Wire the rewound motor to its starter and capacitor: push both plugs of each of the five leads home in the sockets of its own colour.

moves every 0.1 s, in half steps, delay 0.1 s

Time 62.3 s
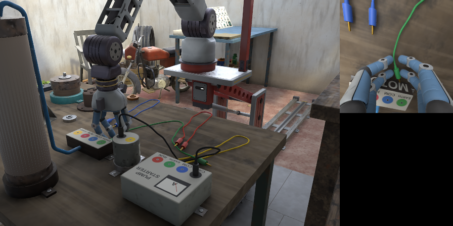C522 R458594441502600504594500466007t518487647i518511647m482515646r482486646e491469502

Rt500505500i500495500m500501500r500504500
R499508501503500500500t500505500i500495500m500501500r500504500
Rt500505500i500494500r500504501
Rt500506499i500494499m500501500r500504500
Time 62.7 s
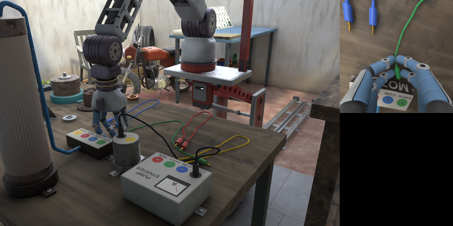C522 R458594441502600504594500466000t518492647i518506647m482517646r482490646e491469502

Rt500507499r500505500
Rt500504498i500495498m500498500r500502499
Rt500516492i500477488m500479492r500519491
Rt500528482i500461472m500462479r500535476
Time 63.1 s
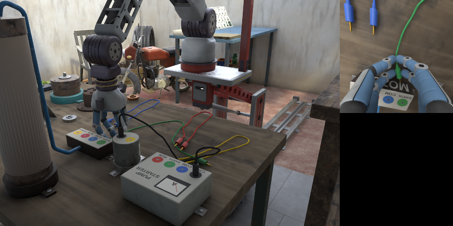C522 R458594441501600505594500466000t518493648i518506648m482518646r482492646e491470502

Rt500536474i500452459m500453468r500544465
R501506501
Ri500454460
Rm500456469
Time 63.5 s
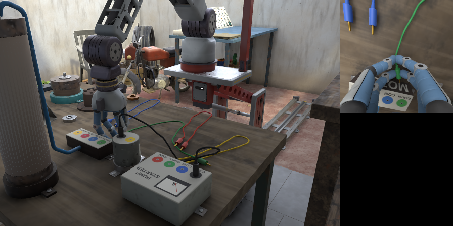C522 R458594441502600505594500466000t519495647i518504647m482514645r482493645e491470502

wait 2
R501496501
R501486501
R500476500504494504500
R499472499507486510500
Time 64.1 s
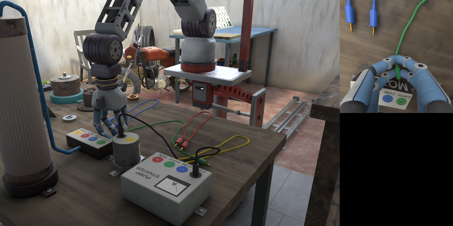C522 R458591442501600506595501468000t519495647i518504647m482514645r482493645e492468502

R500470497509478516500
R500470497513472520500
R500470497516470523500
R500472497516470523500
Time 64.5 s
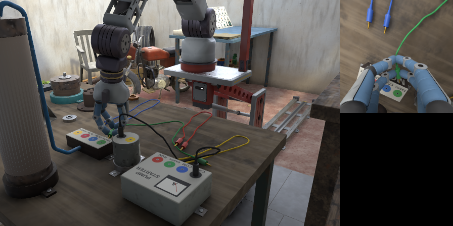C522 R458585441486598513598516486000t519495647i518504647m482514645r482493645e497466501

R500472497516470523500
R500472497517470525500
R502472496516470526500
R502472496516472526500
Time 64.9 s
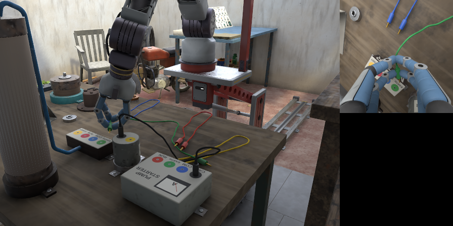C522 R457579441466592519594533510000t519495647i518504647m482514645r482493645e504465500

R502472496516472526500
R502472496516472526500
R502472496516470526500
R500474494517470525500
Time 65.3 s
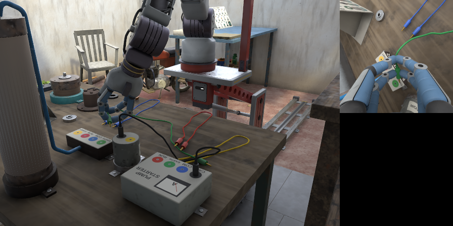C522 R457573440446582520582546533000t519495647i518504647m482514645r482493645e510463499

R500474494517472525500
R502474493516472526500
R500474492515470525500
R500474492515470525500
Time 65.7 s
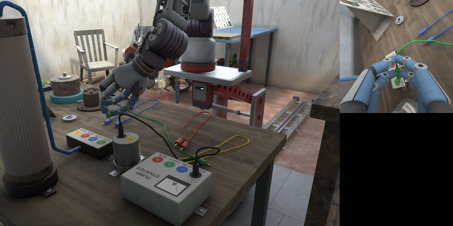C522 R456567438429569516564554555000t519495647i518504647m482514645r482493645e515462498

R500476492516470526500
R502476487516470526500
R499478484516472523500
R498480483516472523500
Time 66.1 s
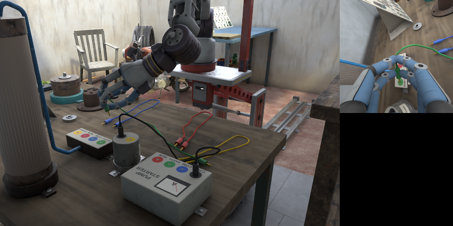C522 R456562436416554507541555572000t519495646i518504647m482514645r482493645e519462498

R499484479516472526500
R499490476516470526500
R497498473516470526500
R497502473517472525500
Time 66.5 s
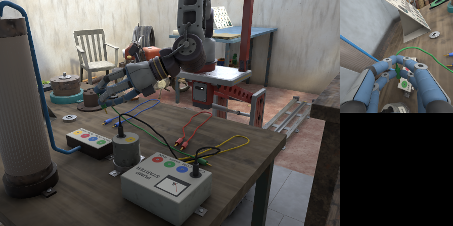C522 R455559430408538494515551585000t519495646i518504647m482514645r482493645e521464496

R498510474519472526500
R498512477519472526500
R499520479517472525500
R501520483517472525500
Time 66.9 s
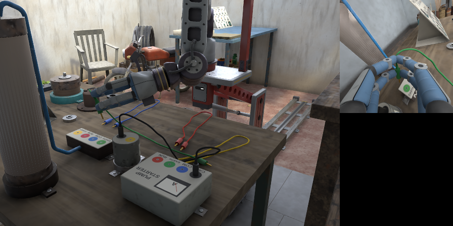C522 R454561425405523479489539591000t519495646i518504647m482514645r482493645e521469493

R502526487520472525500
R502526490520472525500
R502528493519472523500
R502526496519472523500
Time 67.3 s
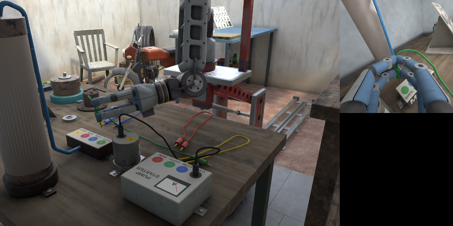C522 R455566422408511463466522591000t519495646i518504647m482514645r482493645e519475489

R501528499519472523500
R501528499516470523500
R503528500513472520500
R501524501511476515500
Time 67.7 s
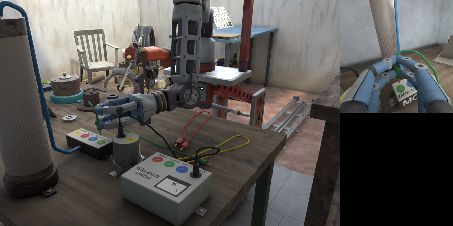C522 R455571421416503446446504584000t519496646i518505647m482514645r482493645e515480487

R501516501508486509500
hold
hold
hold
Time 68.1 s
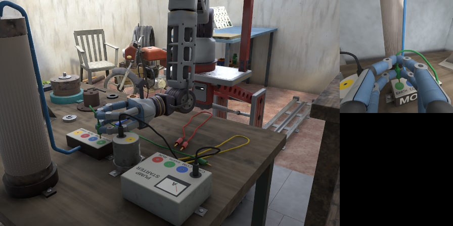C522 R456573421420502441441499580000t519496646i518505647m482514645r482493645e513482487

hold
R496504504490500493500
R496506507482500487500
R496508507485500490500
R499508501
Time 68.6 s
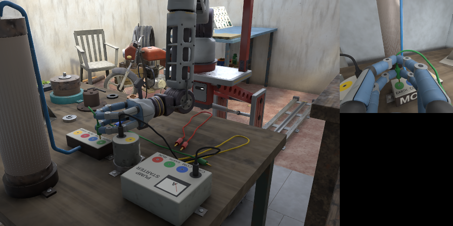C522 R455574422420502440441509580000t519496646i518505647m482514645r482493645e512483487

R500510500
R500512500
R501512501
R501514501
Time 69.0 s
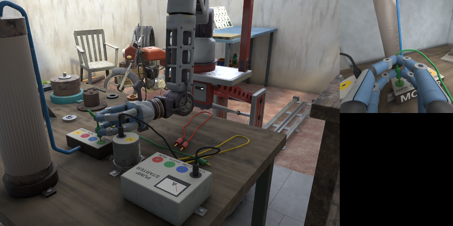C522 R455576422420502440441510580000t519496646i518505647m482514645r482493645e512484486

R501516501
R501520501
R501526501
R501526501
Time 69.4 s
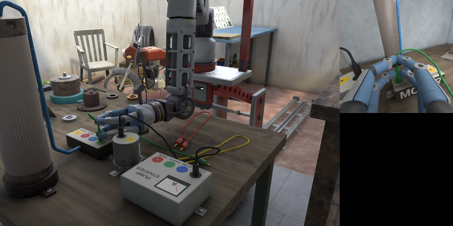C522 R455579422420501440441510580000t519496646i518505647m482514645r482493645e512488485

R501532501
R501532501
R500530503
R500530503
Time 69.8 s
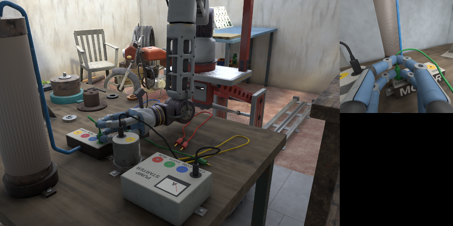C522 R456581422420500441441510580000t519496646i518505647m482514645r482493645e512490484

hold
hold
R500518500
R500506500
R500500500
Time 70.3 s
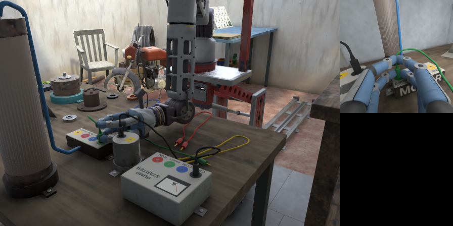C522 R456580423420500441441510580000t519496646i518505647m482514645r482493645e512489484

R500498500
R499498499
hold
R500498500
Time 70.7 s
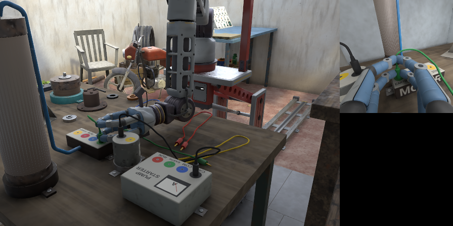C522 R456580423420502440441510580000t519496646i518505647m482514645r482493645e512488485

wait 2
R499504499
R499508499t500532476i500454460r500542466
Rt500523485i500465474m500466480r500532478
Rt500502495i500491492m500487494r500508494
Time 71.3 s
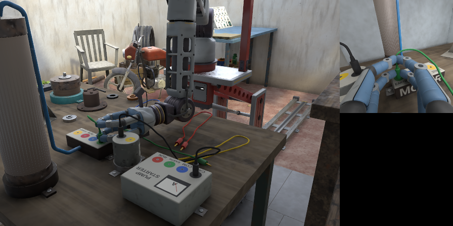C522 R456580422420501441441510580000t519496646i518505647m482514645r482493645e512488484

Rt500486500i500513499m500504501r500489501
Rt499484501i500517500m500506501r500487501
Rt499485502i500519502m500507502r500486502
Rt500494501i500511501m500506501r500492501
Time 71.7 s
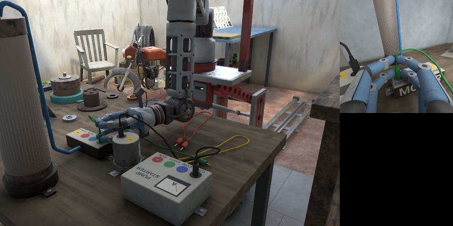C522 R455581422420502441441510580017t518483646i518515646m482518646r482484646e512489484

Ri500503500m500505501r500498500
R499502501t500501500i500499500
R497500506t500501500i500498500r500501500
R496498507
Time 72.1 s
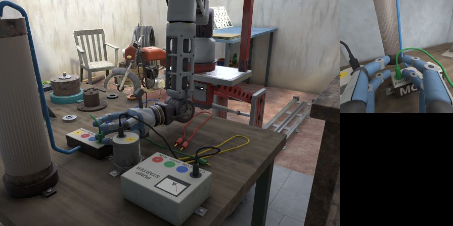C522 R455581423420502440441510580026t518479647i518521647m482521647r482479646e511489484

hold
R500498503m500501500
R508496506500498500500m500499500
R518490513503496500500m500498500
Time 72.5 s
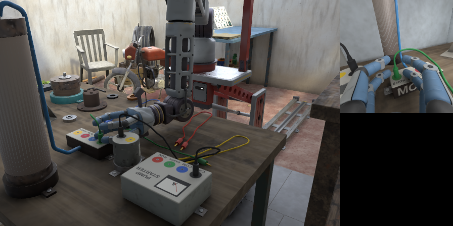C522 R455581424420502440441510580024t518480647i518520647m482522647r482480647e511488485

R528474521504496499500
R532458525504498499500
R529442522504506493500
R523432516505516485500
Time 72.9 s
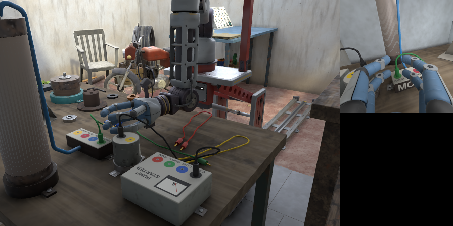C522 R461573428420505440440509580024t518480647i518520647m482521647r482480647e516478489

R518424511501524477500
R515424508500528473500
R520426504497528470500
R530428500493526469500
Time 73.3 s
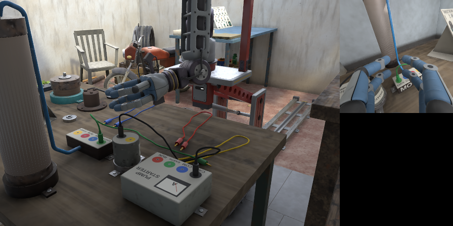C522 R465558430413520455458518589024t518480647i518520647m482521647r482480647e524460499

R540438493491522467500
R550448486490522466500
R557462482491520464500
R562472478493520466500
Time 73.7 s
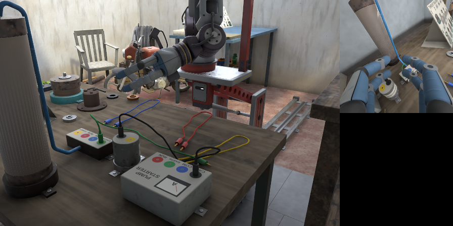C522 R475547428414538466478532592024t518480647i518520647m482521647r482480647e530450508

R565482475493520466500
R568488473493522466500
R566494474494522464500
R566500474497520465500
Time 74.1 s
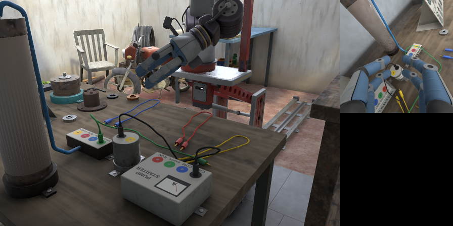C522 R488545423421557476501540592024t518480647i518520647m482521647r482480647e535448510

R566508474499520463500
R565516473499518463500
R560528474501518463500
R556538475504518463500
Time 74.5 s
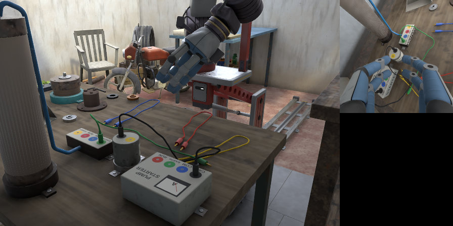C522 R502548418435575485524538589024t518480647i518520647m482520647r482480647e537451507

R548552478504518463500
R540558482504518463500
R530566486506518462500
R523572487506518462500
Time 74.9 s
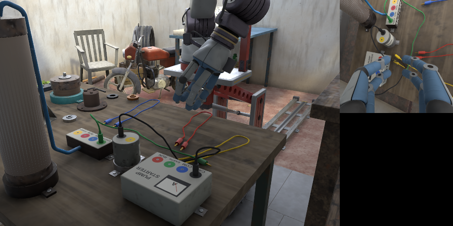C522 R511559414453588494541528587024t518480647i518520647m482520647r482480647e537457501

R514576492504520463500
R512578495503520465500
R506576497501522466500
R503574497501522466500
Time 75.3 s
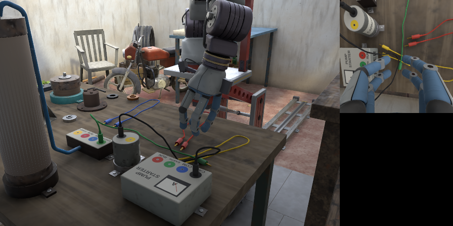C522 R515577413479598502561511579024t518480647i518520647m482520647r482480647e530468493

R500558500500522470500
R499542501499518476500
R499522501499510487500
R499508501500504494500
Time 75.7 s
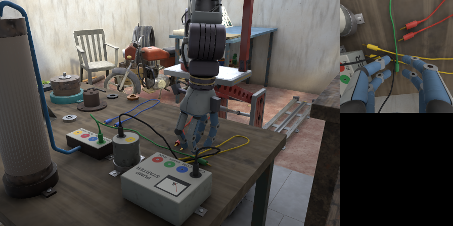C522 R515586413496600503571500570024t518480647i518520647m482520647r482480647e525473490

hold
hold
R500500500
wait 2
R512500508510502510500
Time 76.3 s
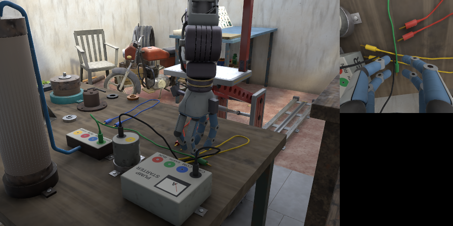C522 R515586413497600504571500570024t518480647i518520647m482520647r482480647e525473490

R525500515516504518500
R530504518514502515500
R522508521
R512516513
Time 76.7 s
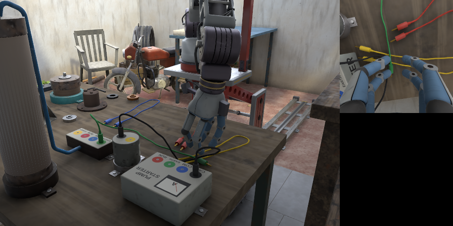C522 R519586416488599512573500569024t518480647i518520647m482520647r482480647e529475489

R504520504
R493516493
R485506487
R482504484
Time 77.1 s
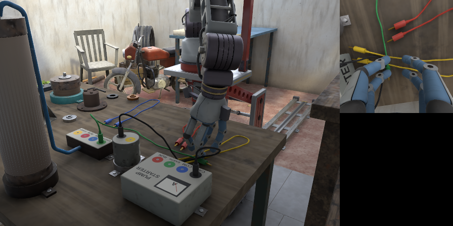C522 R520590416488599512572500569024t518480647i518520647m482520647r482480647e530476488

R486508485
R488512487
R488514490t500502500i500498500m500497500r500502500
R490514493t500505500i500495500m500494500r500505500
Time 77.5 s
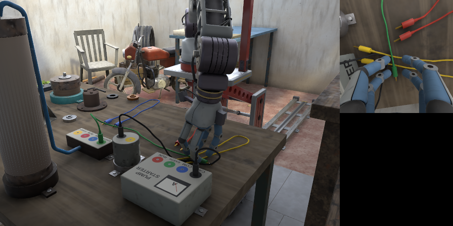C522 R516592413488599512572500569024t518480647i518520647m482520647r482480646e528480486

R496512496t500505500
R499510499t500505500i500495500m500494499r500505500
R500508500t500505500i500495500m500494500r500505500
Rt500505500i500495500r500505500
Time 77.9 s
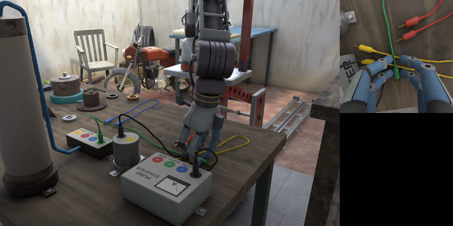C522 R516593413489599512572500569012t518486647i518514647m482515646r482486646e528481485

Rt500505500i500495500m500495500r500505500
Rt500505500i500495500m500494500r500501500
Rt500505500i500495500m500499500r500499500
Rt500505500i500495500
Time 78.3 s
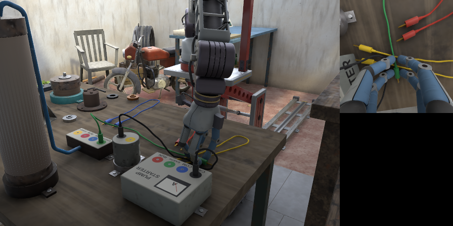C522 R516593413489599512572500569000t518493647i518509647m482513647r482487647e527481485

Rt500505500i500495500
Rt500506500i500494500
Ri500493499m500499500
Rt500508496i500488494m500490496r500510496
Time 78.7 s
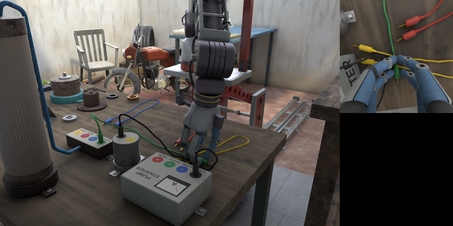C522 R516593412489599512572500569000t518495648i518507649m482514647r482487647e527481485

Rt500522487i500469481m500471485r500529485
Rt500532477i500455465m500457471r500543471
Rt500535474i500453459m500455466r500545466
hold
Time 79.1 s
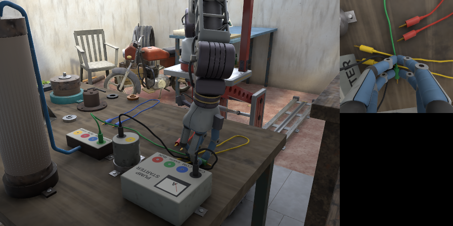C522 R516593412489599512572500569000t518497647i518506647m482511645r482490645e527482485

hold
R500496500m500456467
R500484500501500501500i500453460
R501468499498496507500
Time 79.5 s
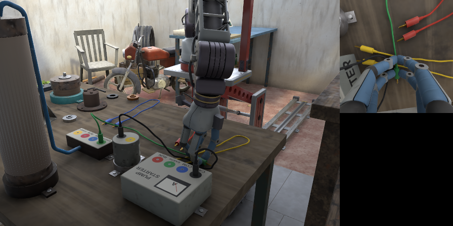C522 R516592412488599512572500569000t518497646i518506647m482511645r482490645e528481486

R501456499498490513500
R503452497496482520500
R503452497498476527500
R503452497496474531500
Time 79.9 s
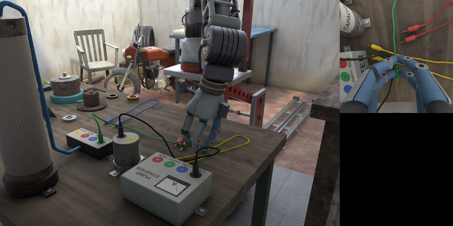C522 R516583412474596508563511577000t518497646i518506647m482511645r482490645e532475489

R502452496496474531500
R502452496496474531500t500531477i500456463m500458470r500541470
R502454496496474531500t500525483i500463473m500465479r500535479
R499454496493474531500t500518488i500471481m500473486r500527486
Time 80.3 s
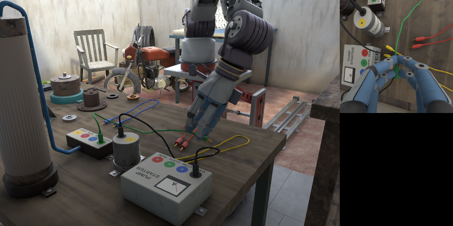C522 R515573411453588499544524586000t518497646i518506647m482511646r482490645e539469493

R499454493493474531500t500511493i500480489m500481492r500518492
R499454493496474531500t500504497i500491495m500491497r500509497
R497458491496474531500t500502498i500496498m500495499r500504499
R493458490493474531500t500502498m500494498
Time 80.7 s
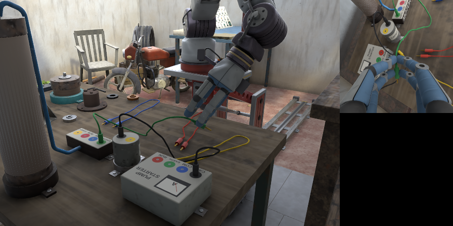C522 R514563409437576485520535592000t518495646i518506647m482512647r482489647e544464497

R492458486493472531500i500496498r500505498
R489462483493472531500
R487464480493474531500
R484470477495474530500t500503498i500496498
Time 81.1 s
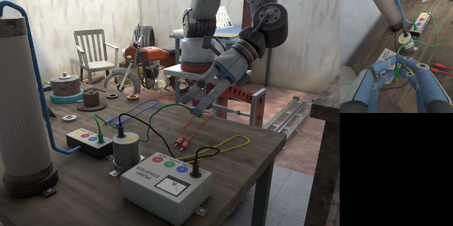C522 R511554405426560469494540591000t518494646i518507647m482512647r482489647e546460500

R480476472495474530500
R477486469496474531500
R476496468496476534500t500502499
R476504468497476532500
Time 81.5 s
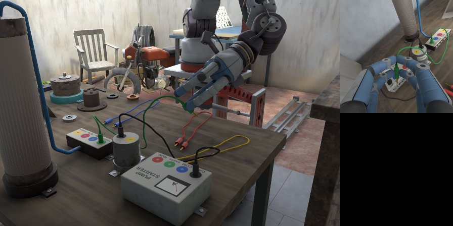C522 R507551398422542454469538587000t518494645i518507647m482512647r482489647e545462498

R474508467497476532500
R474514469497474532500i500497499
R477522469500474533500
R483530475500476533500
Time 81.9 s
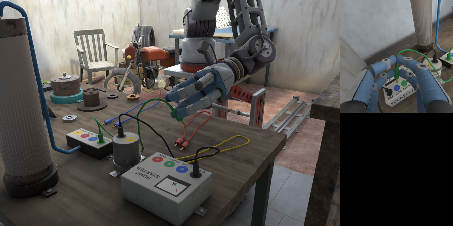C522 R502553391424525440446529579000t518494646i518507647m482512647r482488647e542468494

R484536480500476533500
R486542485502474531500
R490544490500472530500
R495546494500470530500
